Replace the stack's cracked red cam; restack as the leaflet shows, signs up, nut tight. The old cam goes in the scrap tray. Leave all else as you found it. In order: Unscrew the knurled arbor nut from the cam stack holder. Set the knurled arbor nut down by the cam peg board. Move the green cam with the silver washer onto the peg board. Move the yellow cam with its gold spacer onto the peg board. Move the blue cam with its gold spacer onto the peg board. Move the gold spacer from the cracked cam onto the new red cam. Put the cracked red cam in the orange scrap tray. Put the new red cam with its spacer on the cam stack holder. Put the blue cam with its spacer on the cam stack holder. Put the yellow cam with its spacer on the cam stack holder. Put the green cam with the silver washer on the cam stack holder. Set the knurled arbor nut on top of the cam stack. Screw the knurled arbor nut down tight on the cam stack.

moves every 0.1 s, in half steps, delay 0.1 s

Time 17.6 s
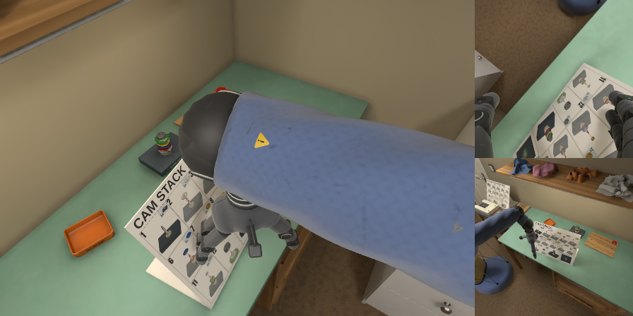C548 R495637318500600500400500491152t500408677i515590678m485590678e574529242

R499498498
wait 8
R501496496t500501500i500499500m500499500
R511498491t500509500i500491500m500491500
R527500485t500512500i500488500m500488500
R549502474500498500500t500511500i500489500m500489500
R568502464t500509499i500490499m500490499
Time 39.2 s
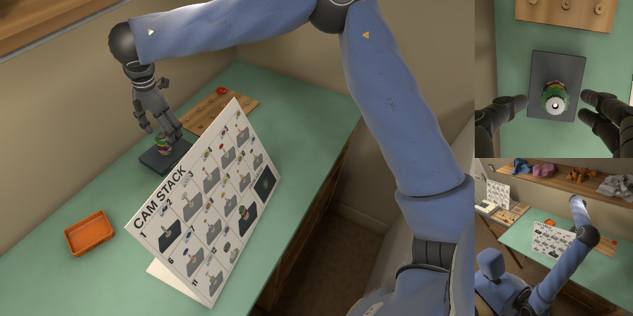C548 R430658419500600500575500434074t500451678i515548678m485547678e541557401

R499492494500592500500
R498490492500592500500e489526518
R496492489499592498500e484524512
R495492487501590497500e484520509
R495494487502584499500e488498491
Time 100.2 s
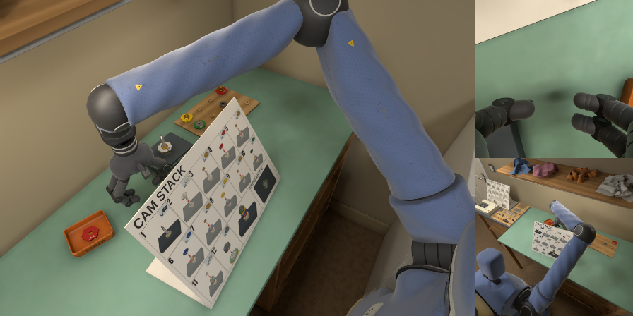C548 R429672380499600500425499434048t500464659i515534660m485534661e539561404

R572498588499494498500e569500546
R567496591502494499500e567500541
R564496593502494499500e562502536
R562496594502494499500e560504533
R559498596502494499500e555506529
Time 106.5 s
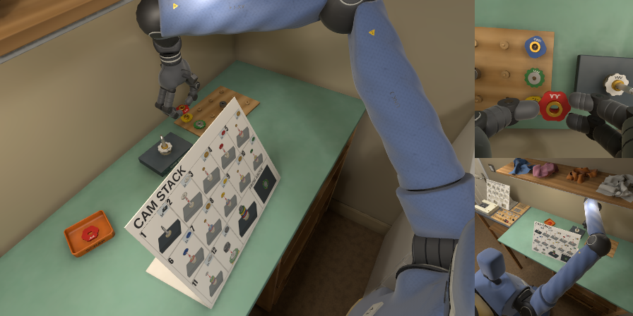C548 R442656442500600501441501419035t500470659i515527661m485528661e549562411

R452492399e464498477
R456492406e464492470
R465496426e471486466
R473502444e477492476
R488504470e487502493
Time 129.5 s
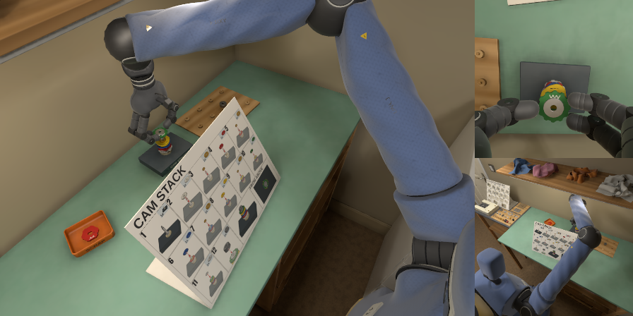C548 R430657419500600500441500419035t500470659i515527660m485528660e541559403

hold
R503502496
R503504496
R503506496
R501506497
R501508497
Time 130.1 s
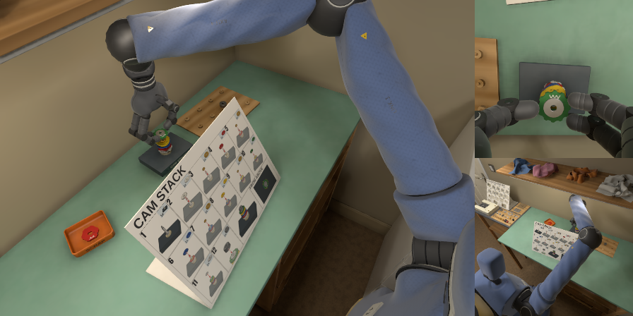C548 R431658419500600500441500419035t500470659i515527660m485528660e542560404

R501510497
R501510497
R501508497
R501506497
R502506499
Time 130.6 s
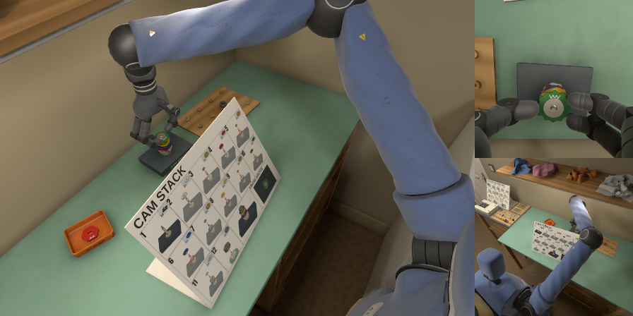C548 R431661419500600500441500419035t500470659i515527660m485528660e542561405

R502506499
R501506497
hold
hold
hold
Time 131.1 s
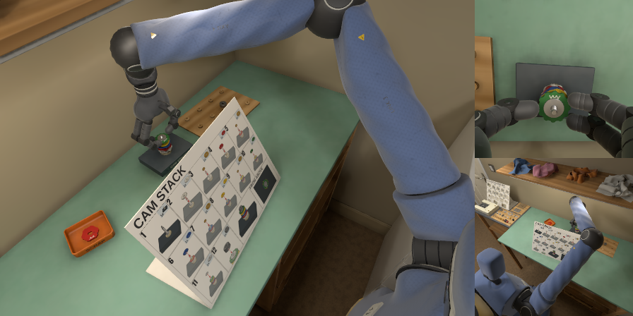C548 R431663419500600500441500419035t500469659i515527660m485528660e542562406

Rt500503499i500497499m500498499
R501500497t500501500i500499500m500499500
Rt500498500i500502500m500502500
Rt500497500i500503500m500503500
Rt500495500i500505500m500505500
R501494497i500506500m500505500
R501486497i500505500m500504500
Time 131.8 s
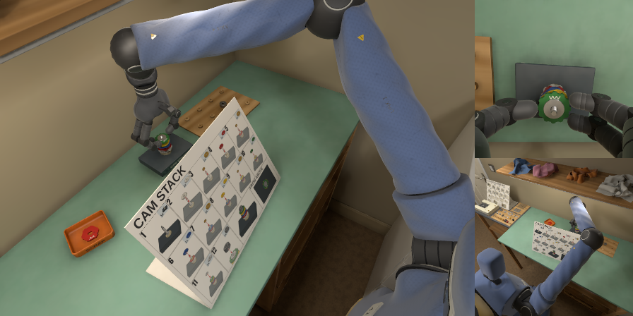C548 R431663419500600500441500419042t500466659i515530660m485531660e542562406

R501478497
R501470497
R503468501
R514474517500504500500
R531482538500506500500
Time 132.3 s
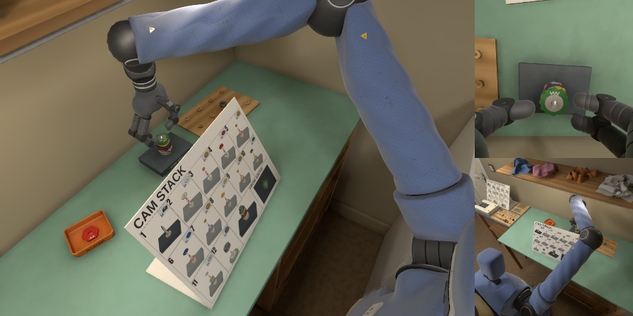C548 R431657420500600500441500420047t500464659i515534660m485534660e543559404

R547490563500506500500e534498520
R558494578502506499500
R563496584502508499500
R566502584500510500500
R567506586500510500500e544512533
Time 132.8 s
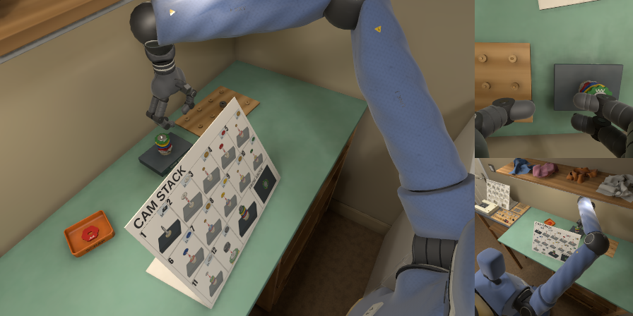C548 R445656439500600500435500424047t500464659i515534660m485534660e556560412

R565508587502510499500e539510528
R563508584502510499500e535514529
R563514584502512499500e534520531
R563520584502510499500e531524531
R562526582502510499500e529526532
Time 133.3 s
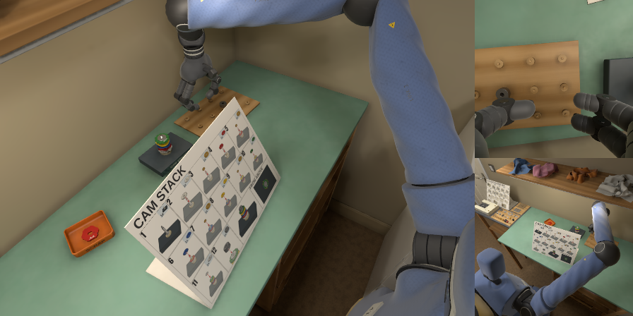C548 R463660463500600500428499431047t500464659i515534660m485534660e567563420

R558534575502510499500e526530534
R548542565502508499500e520534532
R534550545502506499500e514536529
R521550525502506499500e509534527
R509540508e505528520
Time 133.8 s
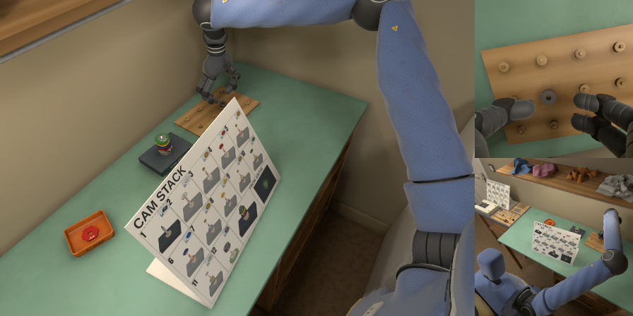C548 R475671480500600499423500436047t500464659i515534660m485534660e573570428

R503532501e500522516
R500526496e498520513
R501518497e499516510
R501508497
R501500497
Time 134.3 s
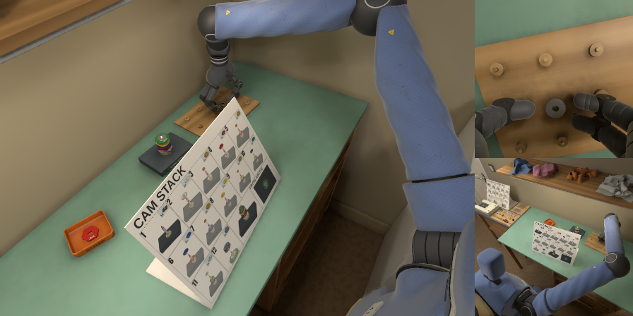C548 R476680481500600500422500437047t500464659i515534660m485534660e574573430

hold
hold
Rt500503500i500496500m500496500
R499494498t500504500i500495500m500495500
Ri500495500m500495500
Rt500505500i500495500m500495500
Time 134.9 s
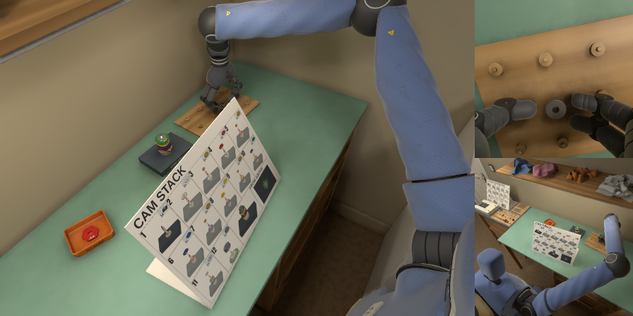C548 R476679481500600500422500437040t500468659i515530660m485530660e574573430

Rt500505500i500495500m500495500
Rt500505500i500495500m500495500
Ri500495500m500495500
Rt500503500i500495500m500495500
Rt500503500i500495500m500495500
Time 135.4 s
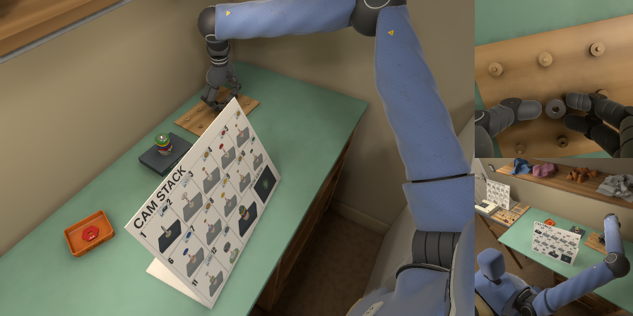C548 R476679481500600500422500437027t500473659i515523660m485523660e574573430

Rt500503500i500495500m500495500
Rt500504500i500495500m500495500
Rt500504500i500495500m500495500
Rt500504500i500495500m500495500
R501494497t500500499i500499499m500499499
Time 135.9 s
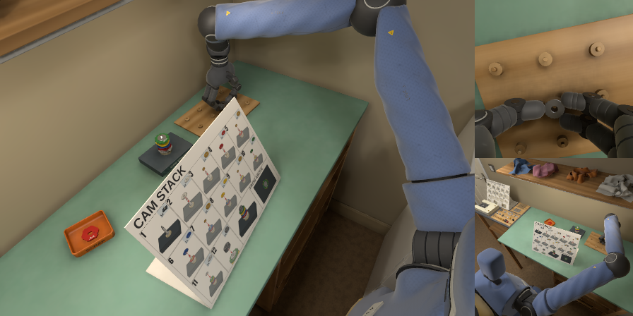C548 R476679481500600500422500437018t500477660i515517661m485518661e574573430

R501478497t500502497i500498498m500498498
R500460496t500505496i500496497m500496497
R491446484501494502500t500506497
R478444469500488500500t500506498i500495498m500495498
R463446447500482500500m500494498e466472469
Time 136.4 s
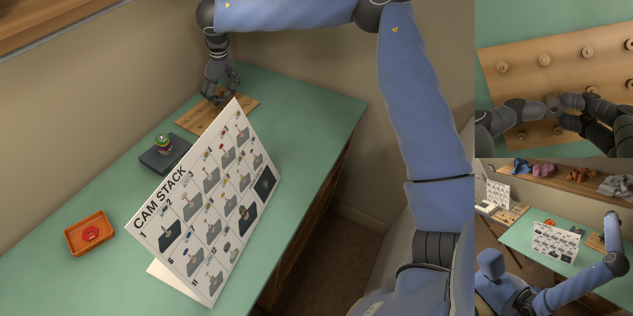C548 R474670478499600500425500434016t500478658i515517660m485517660e573569426

R448452428500480500500e460470465
R441456416500478500500m500494497e458474466
R439466413500476500500e455480468
R436472412500474500500e452484467
R436474412500474500500e452486468
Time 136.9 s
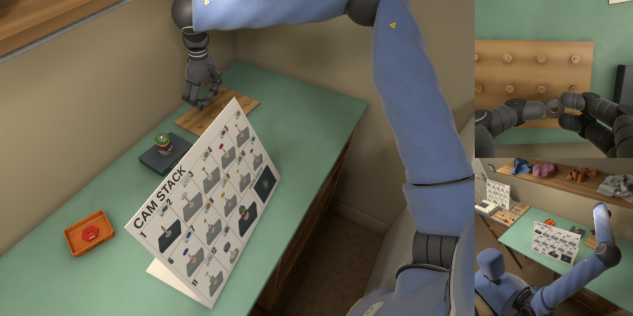C548 R458660457500600501441500419016t500478658i515517660m485517661e563561416

R435476410498472501500e451486466
R435478410498472501500
R438482411500474500500
R438486411500476500500
R440490414498478501500
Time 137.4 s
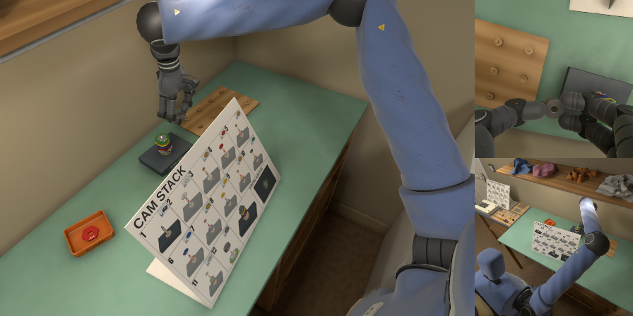C548 R441656433500600501462501407016t500478658i515517660m485517661e550557406

R444492421498478501500e452498468
R456498438500482500500e460498470
R469500453500486500500e471502482
R484504475498492501500e485508497
R495504491
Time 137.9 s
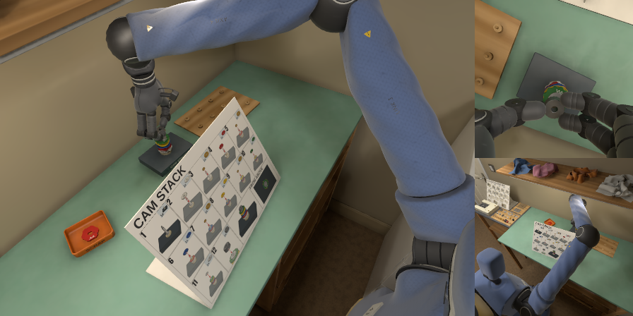C548 R430656419500600500476500403016t500478658i515517660m485517661e542555399

hold
hold
hold
R501500497
R502504499
R500506500
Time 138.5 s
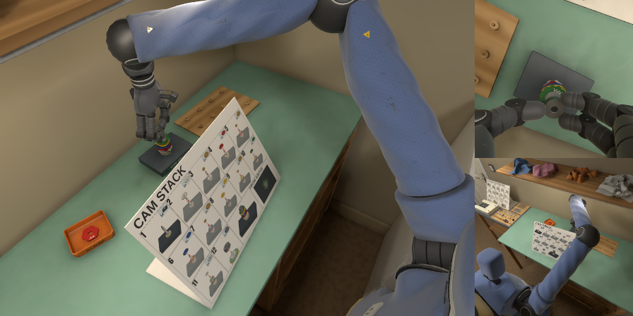C548 R430657419500600500476500403016t500478658i515517660m485517661e542556400

R499506498t500504499i500494497m500493496
R500504496
R501504497
hold
R501500497501502502500
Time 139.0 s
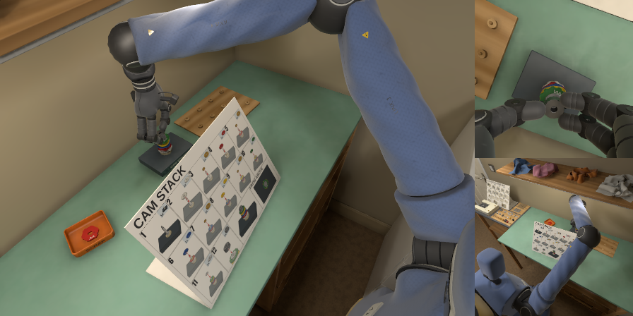C548 R430659419500600500477500403016t500478658i515517660m485517660e542557401

R501498497501518502500
R502498499502538499500
R499498498501564497500
R499500498500584500500e491528521
R501500497500598500500
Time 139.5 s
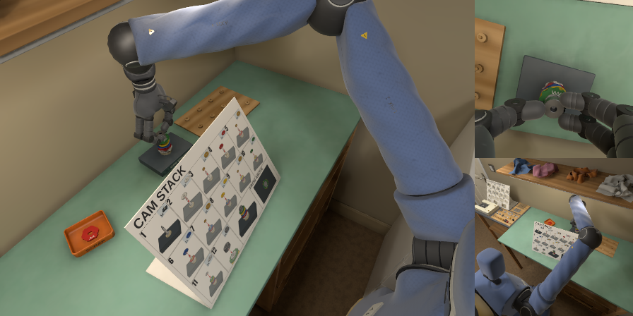C548 R430659419500600500444500417017t500477659i515516660m485517660e542561405

R502498499500604500500
R502498499502602499500e490532524
R501498497501602497500
R501498497499602498500e489528518
R503500496500600500500
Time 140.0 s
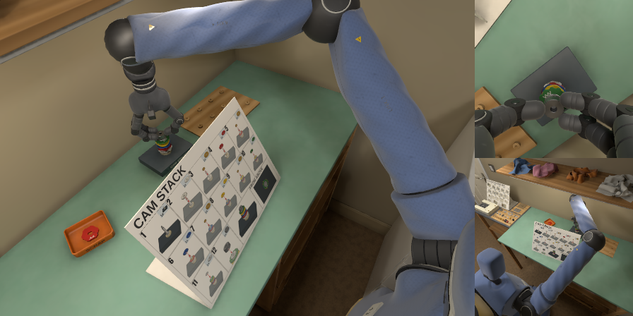C548 R430659419500600500400500497017t500477659i515516660m485517660e541568411

R502498496502598499500e493524516
R502500496500596500500e491516508
R503500496500592500500e494506501
R502498496500564500500
R502498496500526500500
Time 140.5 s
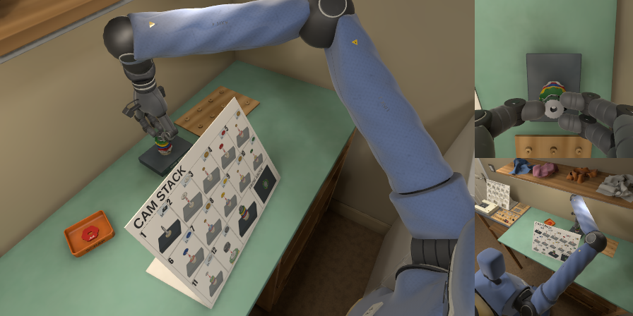C548 R430659419500600500433500575017t500477659i515517660m485517660e541571413

hold
hold
R501496497500500500500
hold
hold
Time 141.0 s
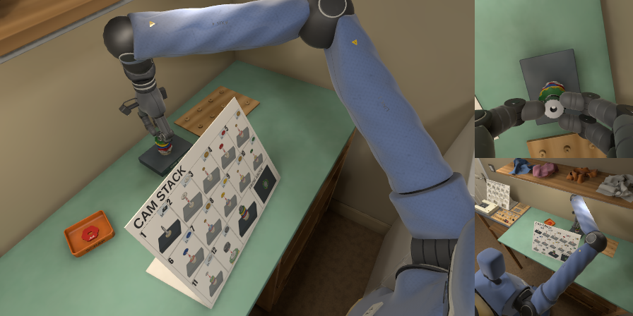C548 R430659419500600500438500578017t500477659i515517660m485517660e541571414

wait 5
R501498497500504500500i500496498m500495498e494500497
R502498496502508499500t500502499i500498499m500498499e492494491
Rt500499500i500501500m500501500e494492490
R502500496500502500500t500498500i500502500m500502500e497492490
R502498496t500496500i500503500m500503500e497490490
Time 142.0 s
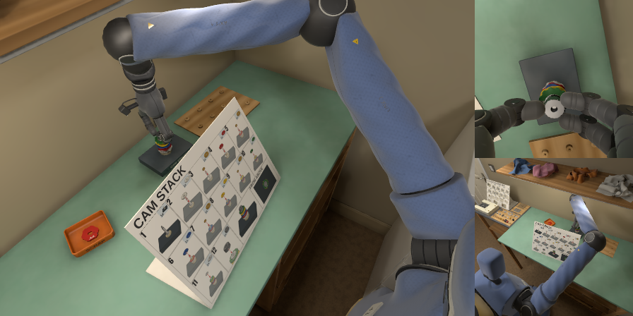C548 R431659419500600500441500581019t500477659i515518660m485518660e541568411

R501498497500498500500t500495500i500504500m500504500e496488489
R501496497500490500500t500489501i500514500m500514500e496484484
R501494497500480500500t500487505i500521507m500520507e497486486
R501490497500464500500t500483514i500524517m500524517
R501490497500446500500t500484516
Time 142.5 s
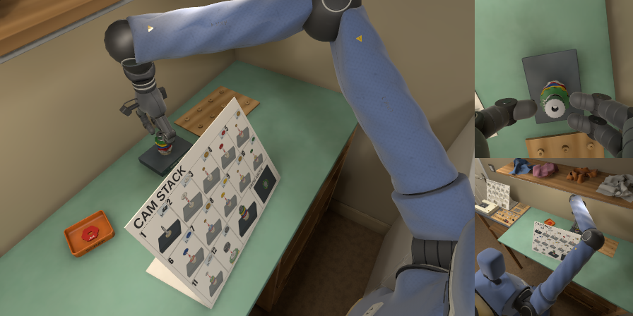C548 R431659419501600500429500570054t500462664i515538668m485538668e541563407

R502492499500432500500i500508510m500508510e499484482
R502492499501422502500i500503504m500503504e500484484
R501490497501412502500e501486486
R502490495500402500500e498482480
R501490493500396500500e496476472
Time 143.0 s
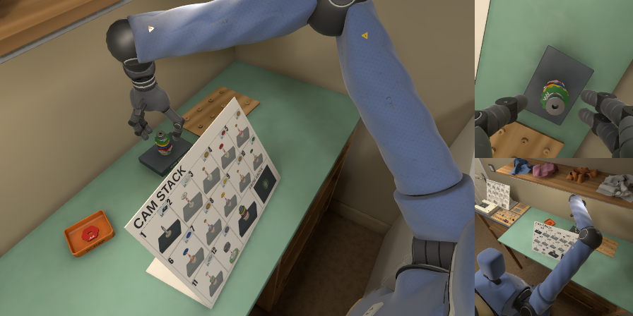C548 R431657419500600500400500502075t500451677i515548678m485548678e542558402

R499490489500392500500e496472465
R499492489500394500500e496472465
R498492488500398500500e497476467
R498494485498404501500e498496492
R499496487498410501500e497520520
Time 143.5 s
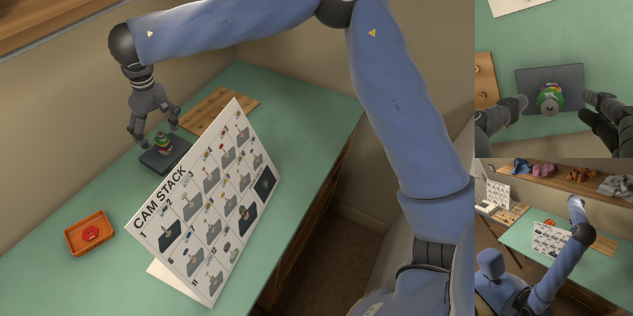C548 R430656416500600500442500419075t500451676i515548678m485548678e542551394

R499498489500422500500e495530532
R499498489500436500500e494518517
R499496487500454500500e493512508
R499496489500470500500e493516511
R500498496502486499500e493514511
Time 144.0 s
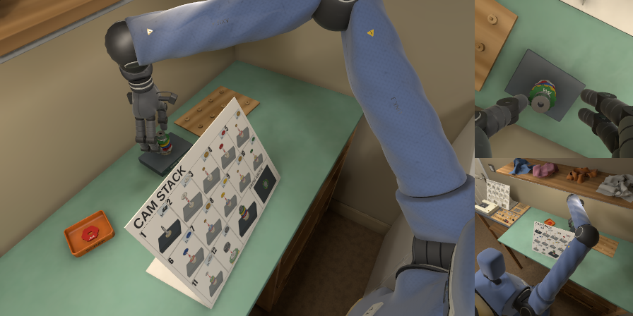C548 R430656414500600500491500400075t500451676i515548678m485548678e542555399

hold
R500496496500500500500
hold
hold
R501496490
R502496483
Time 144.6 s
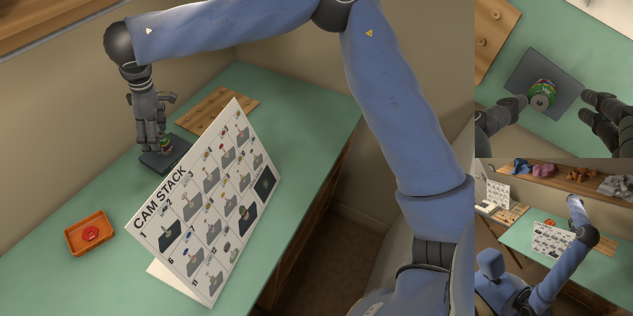C548 R430656414500600500493500400075t500451676i515548678m485548678e542555399

R516496479
R530496476
R530496467t500504501
R515496457
R495498455t500505500
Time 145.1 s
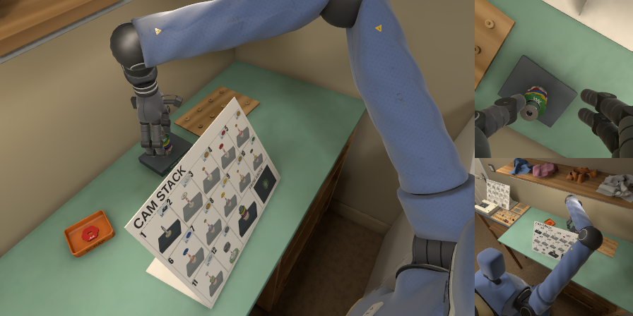C548 R435655408499600500493500400078t500448677i515548678m485548678e548554401

R476500458t500506500
R459500472
R448498493
R456498516t500499500e455512477
R472498532t500498500
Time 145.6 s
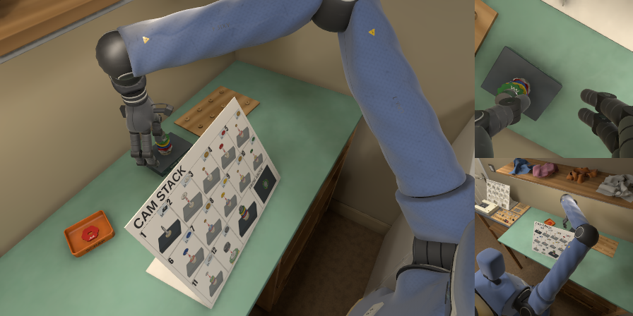C548 R426656402500600500493500400072t500454677i515548678m485548678e538555396

R492496539t500496500
R510498538t500495500
R528498530t500493500
R544498521t500492500
R553498500t500496500
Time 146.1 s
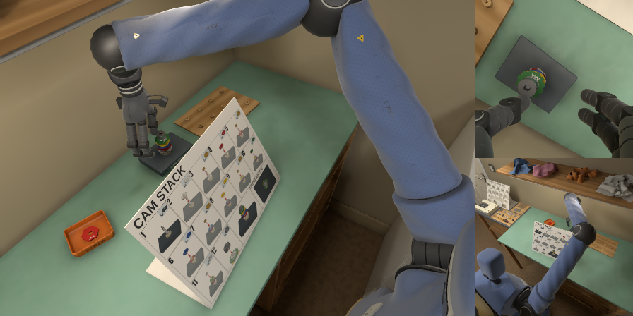C548 R427656411500600500494500400077t500449677i515548678m485548678e541556399

R546498481
R530498467t500502500
R511498459t500503500e506494499
R493498458t500504500
R476498458t500505500
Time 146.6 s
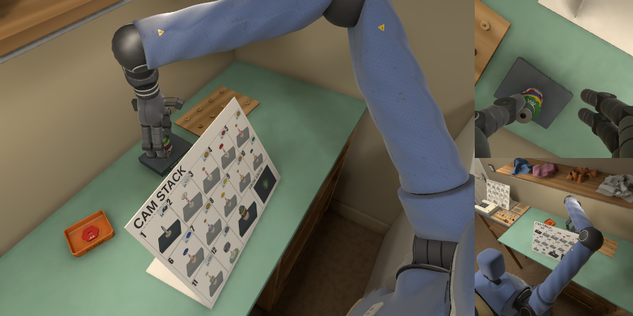C548 R435656406500600500493500400079t500446677i515548678m485548678e547553401

R459498473t500506500
R445498492t500505500
R452500516
R472498532t500499500
R495496540t500498500
